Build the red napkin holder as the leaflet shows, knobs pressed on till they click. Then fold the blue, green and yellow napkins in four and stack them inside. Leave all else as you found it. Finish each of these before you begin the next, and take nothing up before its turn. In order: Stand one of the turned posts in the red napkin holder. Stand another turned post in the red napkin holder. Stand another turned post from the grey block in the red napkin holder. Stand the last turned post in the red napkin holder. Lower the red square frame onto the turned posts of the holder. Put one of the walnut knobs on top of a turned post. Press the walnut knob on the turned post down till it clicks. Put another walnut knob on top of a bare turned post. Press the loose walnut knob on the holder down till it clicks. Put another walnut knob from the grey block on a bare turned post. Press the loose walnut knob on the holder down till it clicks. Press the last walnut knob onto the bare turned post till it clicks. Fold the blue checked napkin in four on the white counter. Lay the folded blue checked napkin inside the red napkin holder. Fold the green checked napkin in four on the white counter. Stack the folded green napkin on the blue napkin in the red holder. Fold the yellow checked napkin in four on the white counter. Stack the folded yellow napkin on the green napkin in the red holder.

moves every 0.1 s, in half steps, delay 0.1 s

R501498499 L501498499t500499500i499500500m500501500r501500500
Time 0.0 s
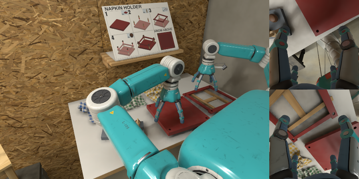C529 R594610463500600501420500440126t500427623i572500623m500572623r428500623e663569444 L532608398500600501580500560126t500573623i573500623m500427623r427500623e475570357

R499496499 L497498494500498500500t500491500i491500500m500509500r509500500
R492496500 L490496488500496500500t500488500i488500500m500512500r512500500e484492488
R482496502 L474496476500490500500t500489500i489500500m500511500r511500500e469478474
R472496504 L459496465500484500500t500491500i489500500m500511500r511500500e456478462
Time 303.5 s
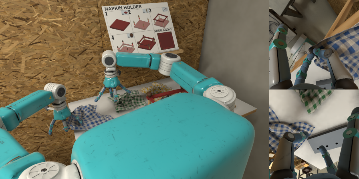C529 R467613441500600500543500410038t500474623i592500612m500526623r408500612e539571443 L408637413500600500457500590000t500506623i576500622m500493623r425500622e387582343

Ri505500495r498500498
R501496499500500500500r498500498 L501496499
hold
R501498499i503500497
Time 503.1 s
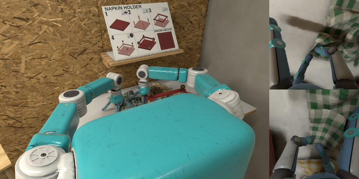C529 R509645476500600505518495598009t500491622i594500611m500513623r404500609e576591445 L470644455501600507508493599011t500511624i592500612m500487623r404500609e437586387

Rt500503501m500495500 Lm500505500
R500506500t500503501m500496500 L499504499t500500499
Rt500503501m500496500 L499504499m500506500
Rt500503501m500496500 Lm500506499
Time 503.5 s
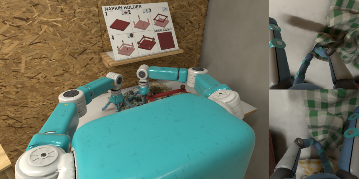C529 R509645476500600505518495598000t500496622i594500611m500508623r404500609e576591445 L470644455501600507508493599008t500511624i592500612m500489624r404500609e437586387

Rt500503501m500496501 Lm500506500
Rt500504500m500495500 L500502500m500505500
R503506500t500502499m500496498 Lm500506501
Rt500519487i501500499m500473480r501500501 L500504500m500506502
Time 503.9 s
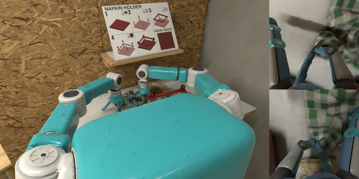C529 R509645476500600505518495598000t500498624i594500611m500507624r404500609e576590445 L470644455501600507508493599002t500511623i592500612m500495624r404500609e437586387

R501506499499500499500t500531471i498500501m500460456r504500503 Lm500507501
R501504499t500536461i495500504m500456440r507500505 Lt500489494i503500497m500516488r501500501
Ri495500504m500456441r506500505 L499504501t500475482i501500499m500533464r505500504
R501506499i496500503r505500504 Lt500465467i498500501m500539438
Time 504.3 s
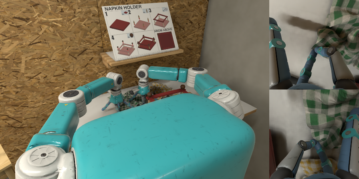C529 R509645476500600505518495598000t500500622i589500614m500506623r409500613e576591445 L470644455501600507508493599000t500510623i592500612m500502624r404500609e437586387

Rt500533463i497500502r506500504 L500500500t500466467i496500503m500539439r505500504
R501504499 L500500500i496500503m500540440r505500504
Rt500533464r506500504 L500502500t500469470i498500502r505500504
Rr506500503 Lt500472473i499500501r506500504
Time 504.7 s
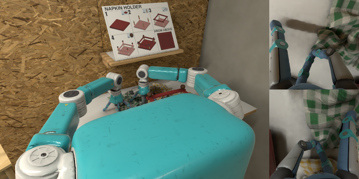C529 R509645476500600505518495598000t500502621i583500619m500507623r415500617e576590445 L470644455501600507508493599000t500504618i585500617m500500623r411500614e437586387

Rt500532465i501500499r506500503 L500504497r506500504
Rm500455440 Lt500508505i502500498m500498502r501500501
Rt500531466r505500502 Lt500504505i511500491m500502502r490500492
Rr504500502
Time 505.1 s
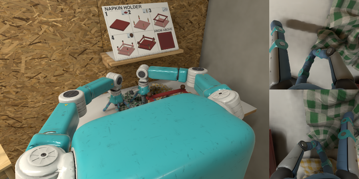C529 R509645476500600505518495598000t500504620i581500620m500508624r422500620e576590445 L470644455501600507508493599000t500510622i586500617m500501624r413500616e437586387

Rm500455439 Lt500497501
Lt500494499
Lt500493499
Lt500492499r499500499
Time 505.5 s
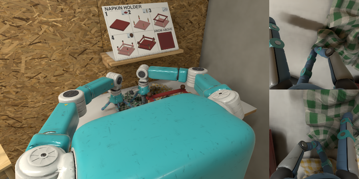C529 R509645476500600505518495598000t500504620i580500620m500508624r425500622e576590445 L470643455501600507508492599000t500510625i594500610m500501625r405500609e437586387

L500508497497500500500t500492498m500499500
Lt500491498
Lt500487493i501500499m500515492r500500501
R501504499500500500500 L498508496t500473479i499500501m500538469r502500502
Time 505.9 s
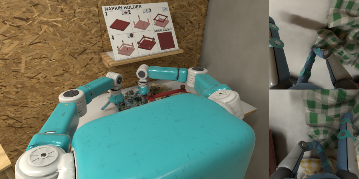C529 R509645476500600505518495598000t500504620i580500620m500508624r425500622e576590445 L470643455501600507508493599000t500506626i595500610m500498626r404500608e437586387

R501500496501498501500 L494504492500498503500t500463463i497500503m500550440r504500504
R497492492504496504500 L484496485503496503500t500461458i495500504m500550430r505500504
R491478483507494507500 L471482479507494504500t500462460i494500505r505500504
R485462478512492508500 L462466473509492505500i494500504r505500504
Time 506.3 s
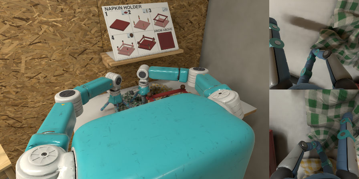C529 R508643474497600508515492599000t500504619i580500620m500508624r425500622e578590445 L466642453499600510505490599000t500503623i590500614m500498626r408500612e430585386

R481456477513490507500 L459458468509490505500t500465462i495500504m500551429r505500504
R476456475510490504500 L458458466509490505500t500465463i496500503r506500504
R473458473509490502500t500526469m500455440r501500500 L456460468507490507500i495500503r506500504
R473458473509490502500t500522475i501500499m500458451r505500502 L458460469507488507500t500478484i499500501m500536468r505500503
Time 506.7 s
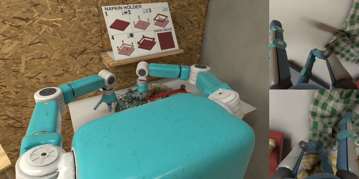C529 R503634469493598516508485598000t500504619i580500620m500508624r425500622e577586445 L457634446493598516498484599000t500503623i585500618m500498626r415500617e415579381

R476454473509490502500t500517481i499500500m500462462r506500502 L462456468507488504500t500479484i501500499m500530467r504500502
R478452471509490502500t500512487i498500501m500469473r506500502 L465452467509490502500t500482486i497500502m500526473r506500503
R479450470510490501500t500506493m500477483r506500502 L468448467509490502500t500484487i495500503m500525474r506500503
R480450471510490501500t500501497m500487492r506500502 L470448470509490502500t500484486i494500503m500528472r506500503
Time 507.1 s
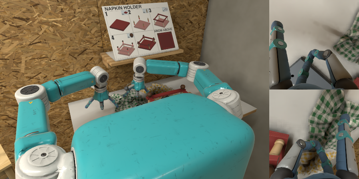C529 R498624464490597522501478597000t500500619i575500623m500506623r431500624e575582445 L449624440489597522491477597000t500500620i583500619m500495625r420500620e405573375

R482450472509492502500t500496501i504500498m500498499r502500501 L472450471507490501500t500490491i495500503m500523481r506500503
R485456475509492502500t500498499i509500495r493500497 L475456474507490501500t500498497i495500503m500514491r506500503
R489468482t500499499i512500493m500499499r486500495 L484468479506494500500t500504501m500504498r506500503
R492480488503498500500t500500499i511500493r485500494 L491480486504496501500t500504501i505500497r501500500
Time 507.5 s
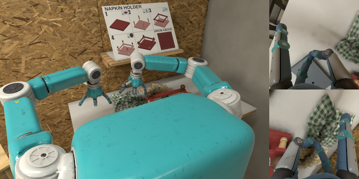C529 R494616459487595527496472596000t500495620i579500621m500506623r431500624e573578445 L444616435487596526485472595000t500502619i578500622m500494624r426500623e399568371

R497490494501498501500t500496502i511500492m500505502r483500491 L495490493t500502500i510500494m500503498r494500497
Rt500494502i512500491m500502502r481500487 Li511500493r490500495
R501498499500500500500m500501502 Li509500494r490500495
Rt500498501m500498501 Li506500496m500503498r492500496
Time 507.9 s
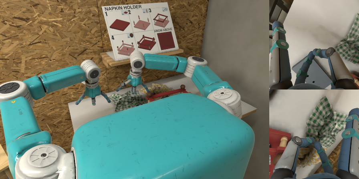C529 R493615458487595528496471596004t500491621i591500613m500509624r411500614e572577445 L443614434486595527484471594000t500505620i585500618m500494623r421500620e398567369

Rt500499500m500497499 Lr495500497
Rm500497499 Li503500498
Rt500503497m500488493 L503498500r498500499
Rt500518487i499500500m500469473r503500503 Lt500499500
